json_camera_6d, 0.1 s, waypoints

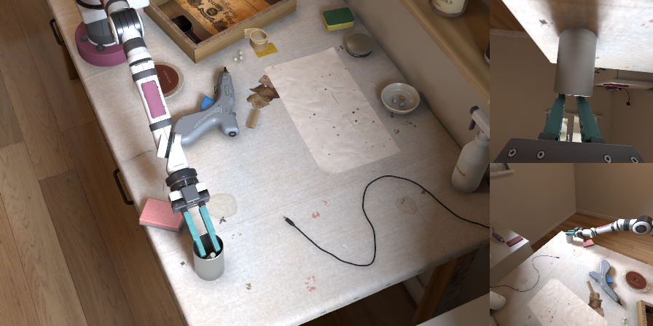R -76 180 1553, 37 90 -23, 92 -32 24, 21. Camera 1460, 0 -59 -81
{"arm": {"position": [-0.076, 0.180, 1.553], "rotation": [-0.141, 0.301, 0.943, 0.918, -0.317, 0.238], "gripper": 0.021}}

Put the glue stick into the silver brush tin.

{"arm": {"position": [-0.079, 0.161, 1.539], "rotation": [-0.137, 0.292, 0.947, 0.918, -0.321, 0.231], "gripper": 0.021}}
